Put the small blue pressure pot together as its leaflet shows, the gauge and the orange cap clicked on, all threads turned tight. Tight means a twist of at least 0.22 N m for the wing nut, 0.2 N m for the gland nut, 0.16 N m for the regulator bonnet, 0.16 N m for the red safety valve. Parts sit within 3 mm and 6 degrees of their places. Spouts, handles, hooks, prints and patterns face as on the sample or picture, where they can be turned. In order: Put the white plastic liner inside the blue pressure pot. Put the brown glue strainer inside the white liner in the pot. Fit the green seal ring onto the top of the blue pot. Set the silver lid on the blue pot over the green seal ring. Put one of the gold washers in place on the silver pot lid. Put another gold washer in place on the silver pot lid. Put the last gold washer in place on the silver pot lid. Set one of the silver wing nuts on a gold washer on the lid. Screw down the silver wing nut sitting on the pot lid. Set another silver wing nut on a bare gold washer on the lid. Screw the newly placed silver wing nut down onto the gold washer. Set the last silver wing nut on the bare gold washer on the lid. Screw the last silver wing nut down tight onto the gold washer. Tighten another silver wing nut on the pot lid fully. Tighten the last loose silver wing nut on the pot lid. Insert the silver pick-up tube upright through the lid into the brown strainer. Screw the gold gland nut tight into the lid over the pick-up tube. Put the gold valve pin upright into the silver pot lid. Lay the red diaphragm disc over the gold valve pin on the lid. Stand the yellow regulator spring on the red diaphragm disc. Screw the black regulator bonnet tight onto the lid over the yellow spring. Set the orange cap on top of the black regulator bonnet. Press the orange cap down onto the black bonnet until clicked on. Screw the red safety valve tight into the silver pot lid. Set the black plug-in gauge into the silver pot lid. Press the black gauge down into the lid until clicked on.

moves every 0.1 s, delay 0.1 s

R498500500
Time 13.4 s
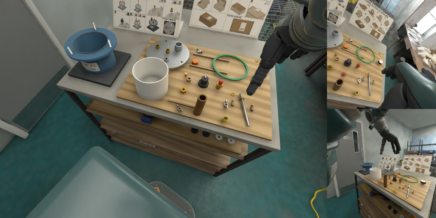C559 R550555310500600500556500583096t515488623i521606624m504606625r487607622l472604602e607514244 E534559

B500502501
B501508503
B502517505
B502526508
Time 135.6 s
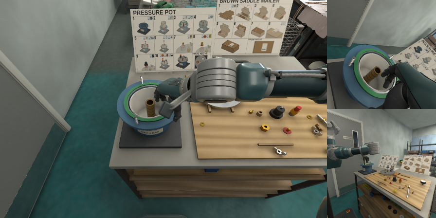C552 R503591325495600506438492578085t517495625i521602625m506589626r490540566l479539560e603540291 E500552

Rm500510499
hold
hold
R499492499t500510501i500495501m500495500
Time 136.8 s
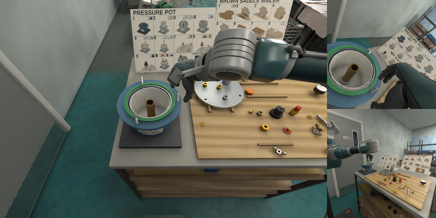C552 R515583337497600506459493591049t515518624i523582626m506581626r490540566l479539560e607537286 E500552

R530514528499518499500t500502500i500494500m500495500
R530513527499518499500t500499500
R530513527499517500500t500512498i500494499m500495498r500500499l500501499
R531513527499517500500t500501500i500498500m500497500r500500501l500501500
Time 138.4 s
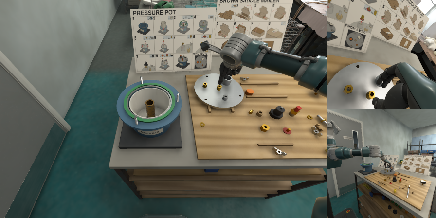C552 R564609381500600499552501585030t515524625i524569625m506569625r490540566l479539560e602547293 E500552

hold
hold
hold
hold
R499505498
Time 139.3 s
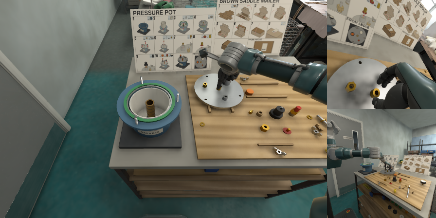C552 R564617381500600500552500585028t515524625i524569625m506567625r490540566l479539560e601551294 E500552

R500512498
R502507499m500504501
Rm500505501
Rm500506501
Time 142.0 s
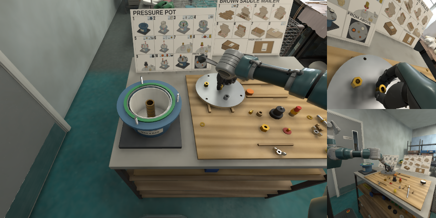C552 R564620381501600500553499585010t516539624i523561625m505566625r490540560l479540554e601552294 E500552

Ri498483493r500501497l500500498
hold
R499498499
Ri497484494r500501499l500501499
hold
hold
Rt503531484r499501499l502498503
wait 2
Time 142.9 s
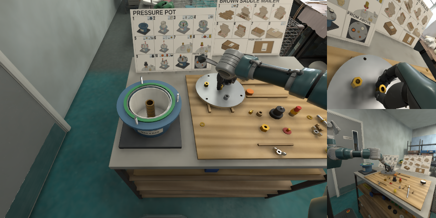C552 R564620381501600500553499585009t515539624i524560625m505566625r490542557l479539553e601552294 E500552

hold
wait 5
R499494499
R499488498
R499482499
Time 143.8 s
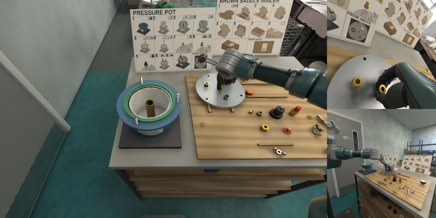C552 R564620380501600500553500585009t515539624i524560625m505566625r490542557l480538554e601552293 E500552

R498478499
R498477499e500490499
R499484498l500499500e500493500
R500500498e499499501
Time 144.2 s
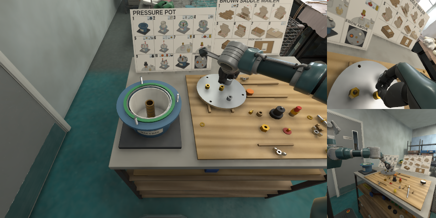C552 R564612381500600501553499585000t515551619i523556624m505556621r490542557l480538554e602549293 E500552

hold
hold
hold
hold
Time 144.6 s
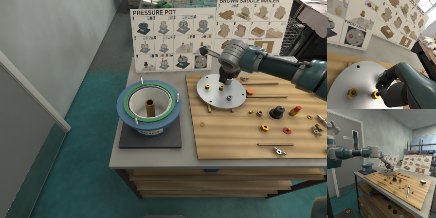C552 R564612381501600500553499585000t515552619i523556624m505556621r490542556l479537554e602548293 E500552

hold
hold
R499500499
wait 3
R499493499500499500500t500477506i501509502m501509505r500498509l500501504
R501487499500497500500t500472506i501514502m501514505
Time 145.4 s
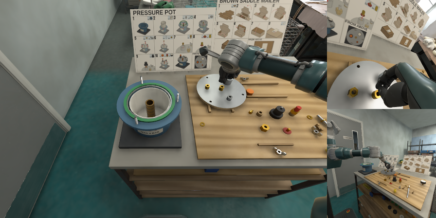C552 R564612381501600500553499585000t515552619i523556624m505556621r490542556l479537554e602549293 E500552

R504488497500493500500r500499508
R506495496500490500500r500500502
R505503497500493500500i500502500r500500501l501500501
R502508498500496500500
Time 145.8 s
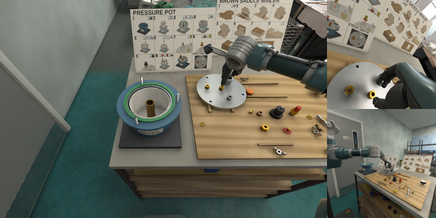C552 R566609380501600500543500590029t515525625i524569626m506569626r490540565l478538558e604547290 E500552

R499507499l500501501
R499502499
hold
hold
hold
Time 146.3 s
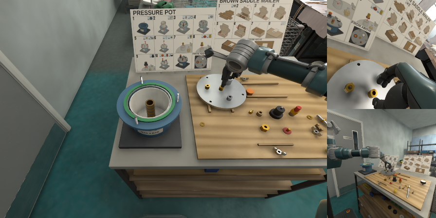C552 R566611380500600500541500591030t515524625i524570626m506569626r490540566l478539559e605549289 E500552

hold
R499498500
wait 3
R499505499
R499510498
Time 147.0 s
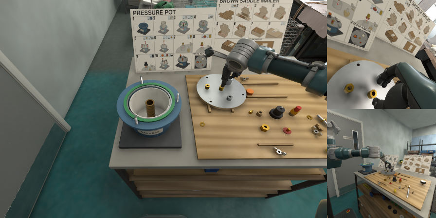C552 R566611380500600500541500591030t515524625i524570626m506569626r490540566l478539559e605549289 E500552

R499515498
R499517499
R499515499
R501511499m500502500
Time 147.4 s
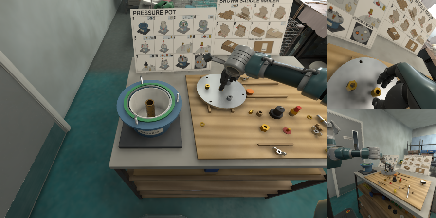C552 R566617380500600500541500591029t515524625i524570626m506567625r490540566l478539559e605551290 E500552

R502507499
Rm500505501
Rm500506501
Rm500507502
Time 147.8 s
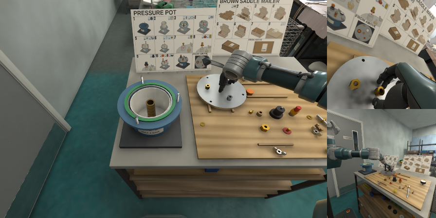C552 R566619381501600501541499591028t515524625i524570626m506565624r490540566l478539559e605552291 E500552

hold
Rm500506501
hold
Rt500504500i500497500m500499500
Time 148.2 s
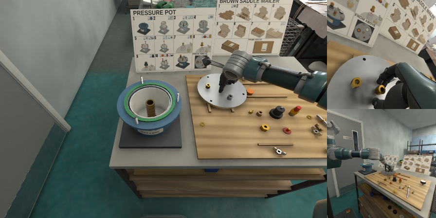C552 R566620380501600501541499591031t515524625i524570626m507570625r490540566l478539559e605552290 E500552

Rt500506500i500494500m500496500
Rt500506500m500495500
Rt500505500i500494500m499500500
Rt500505500i500494500
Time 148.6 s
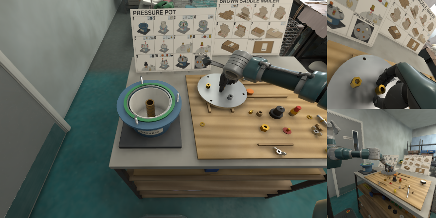C552 R567620380501600500541499591022t515529625i524565626m507568626r490540566l478539559e605552290 E500552

Rt500505500i500496500
Rt500505500i500500499
Rt500505500m500501500
Rt500505500
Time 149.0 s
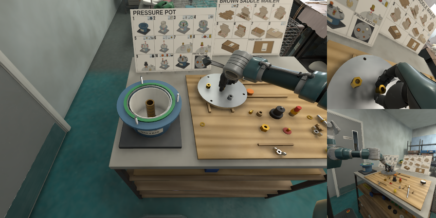C552 R567620380501600500541500591015t515535625i524562626m506568626r490540566l478539559e605552290 E500552

Rt500503500
Rt501512495i498493498m500493497r500500499l501500499
Rt503525489i497486496m499486495r500500497l501500497
Rt504534481i497481493m499481492
Rt504533483r500500497
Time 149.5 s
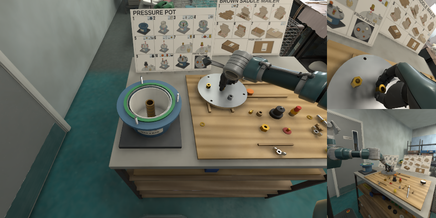C552 R567620380500600500541500591011t516539624i524562625m506568625r490540565l479539558e605552290 E500552

Rr500500497l501501498
Rt501530484i496485494m500482493l501501498
Rt498526486m500481492r500500497l500500498
Rl501498499
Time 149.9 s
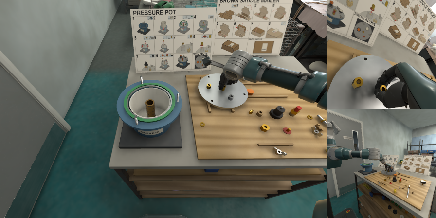C552 R566620380500600500541500591002t519544623i523554623m504568625r490540560l479540554e605552290 E500552

Rm501480492
Rr500501499
hold
Ri499491496
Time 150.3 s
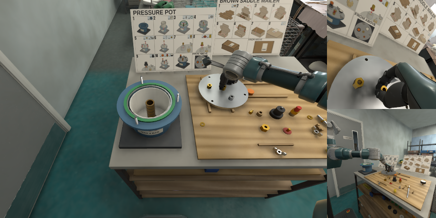C552 R566620380500600500541500591002t518544623i522553623m506567625r490540559l480538554e605552290 E500552

Rt501527485
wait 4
R499494499e499494502
R499489499e500493501
R499483499
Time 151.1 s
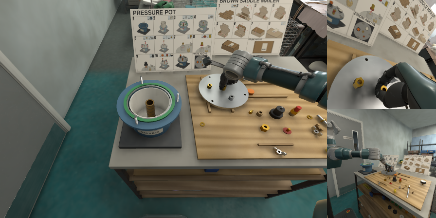C552 R566619380501600500541500591001t518545622i523554623m506567625r490540559l480538554e605551290 E500552

R499482497l500500501
R498486498
R498492500
R499496500
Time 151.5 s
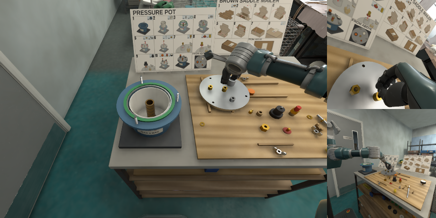C552 R567613380500600500541500591000t516552619i523556624m506555621r490541559l479538554e605549290 E500552

hold
hold
hold
R499494499t499478505i501507501m501509504r500499504l500500503
R500490498t499472505i501513502m500515505
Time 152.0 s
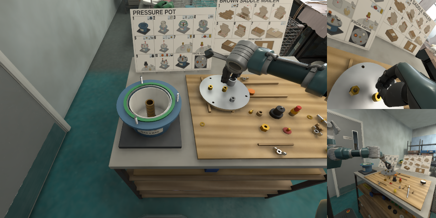C552 R567612380500600500541500591000t516551619i523557624m506555621r490541559l479538555e605548289 E500552

R505491495500502500500m500514504r500500504
R509496492500503500500r500500502l500500502
R507502494m500502500r500500502
R502505497500501500500r500500502l500501501
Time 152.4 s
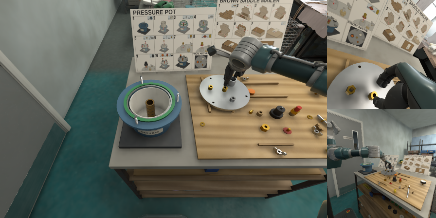C552 R569609379500600500543500590029t515525624i524569626m506569626r490540564l479538558e607548287 E500552

R499504499l500501501
R499501499r500500501
Rt500501500
hold
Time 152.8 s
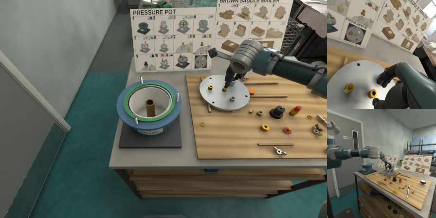C552 R570611378500600500544500590030t515524624i524569626m506570626r490540566l478539559e607548287 E500552

hold
R499504499
R499510499
R499515499
R499517499
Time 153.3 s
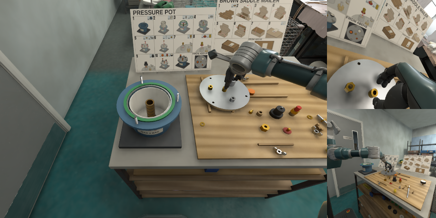C552 R570613378500600500544500590030t515525624i524569626m506570626r490540566l478539559e607549287 E500552

R499514499e498503503
R500511499
hold
R502504500m500505501
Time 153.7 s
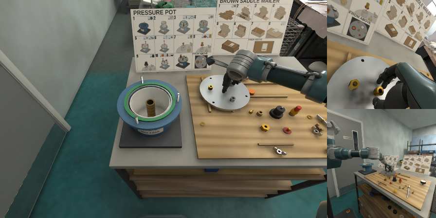C552 R569619378501600501544499590028t515525624i524569626m506566625r490540566l478539559e607551289 E500552

Rm500506501
hold
Rm500506501
Rm500505501
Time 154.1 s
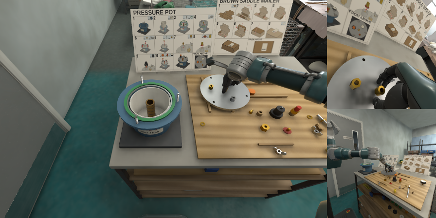C552 R570619379501600501544499590029t515525624i524569626m506568625r490540566l478539559e607551289 E500552

Rm500505501
Rt500501500i500497500m500503501
Rt500505500i500493499m500496500
Rm500495500
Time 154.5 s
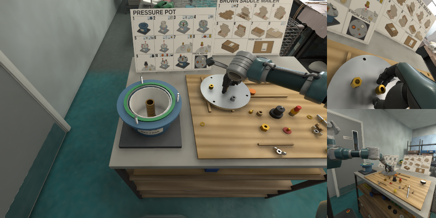C552 R570619378501600501544499590029t515525624i524568626m507570626r490540566l478539559e606551288 E500552

Rt500504500i499494500m500494500
Rt500504500i499496500m500501499
Ri500501500m500501499
Rt500503500
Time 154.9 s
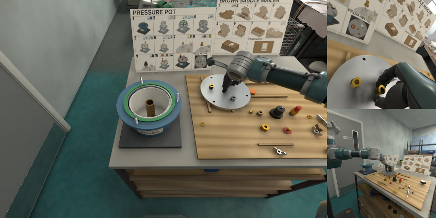C552 R570619378500600500544500590019t515531624i524562626m507567625r490540566l478539559e606551288 E500552

Rt500504500
Rt500504500
Rt500504500
Rt500504500
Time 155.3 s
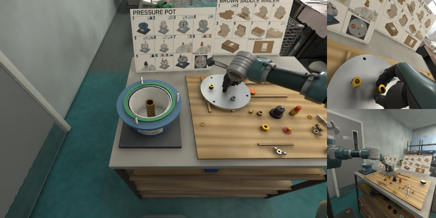C552 R570620378500600500544500590016t515536624i524564625m507569625r490540566l478539559e606551288 E500552

Rt500504500
Rt500501500i499499500m499499500
Rt501514494i498492497m499492497r500501499l501500499
Rt503526487i498485495m499485494r500500497l501500497
Rt505533482i498483493m499482492
Rt504531483i498484494r500500497l501500497
Rt504530484m500483493r500500497l501501498
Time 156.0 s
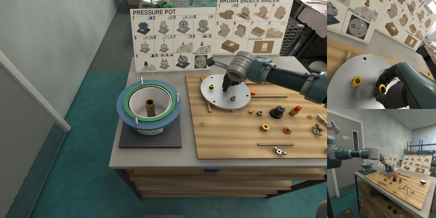C552 R570620378500600500544500590010t515539623i524561624m506567625r490540563l479539557e606551288 E500552

Ri497486495l501501498
Rr500500497l500500498
hold
Rt503530484r500501497l501498500
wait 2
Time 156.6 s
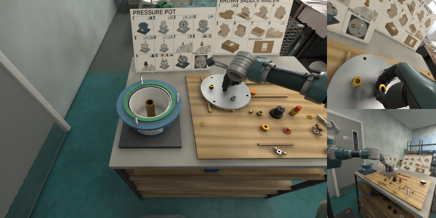C552 R570620378500600500544500590009t516540623i525560624m506567625r491541558l480538554e606551288 E500552

hold
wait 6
R499494499
R499489499
R499483499500500500500
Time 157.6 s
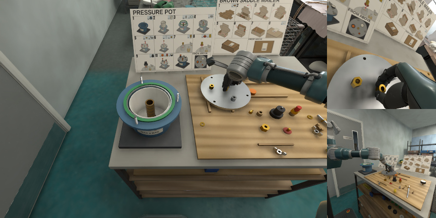C552 R570619377500600499544500590009t516540623i525561624m506568625r491541558l480538554e606551287 E500552

R498478499
R498480499
R500490497l499500500
R500497499
